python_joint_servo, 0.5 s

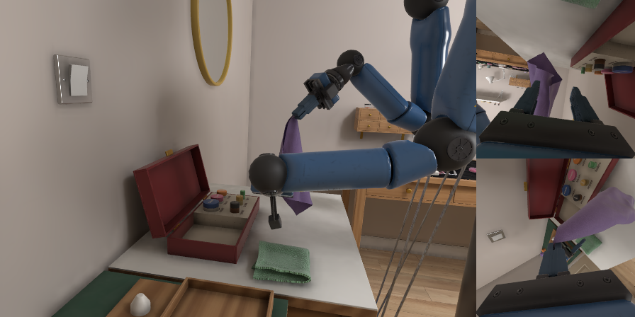R joints -19 -16 145 14 -81 -104, 411 -44 345, 60 46 -65, -52 -39 -76, 2. L joints 8 4 80 64 -95 -100, 453 68 154, 0 -90 -43, 100 -1 1, 60. Torso joints 794. Base. Camera 388 846 404, 21 -96 -21, -98 -22 3
right.servo_j([-0.336, -0.274, 2.525, 0.245, -1.415, -1.817])
right.gripper.move(0.002)
left.servo_j([0.144, 0.076, 1.391, 1.115, -1.654, -1.742])
left.gripper.move(0.060)
torso.move(0.794)
base.move(0.000, 0.000, 0.000)

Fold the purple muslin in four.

right.servo_j([-0.570, -0.258, 2.516, -0.162, -1.405, -1.410])
right.gripper.move(0.000)
left.servo_j([0.092, -0.088, 1.567, 1.193, -1.395, -1.598])
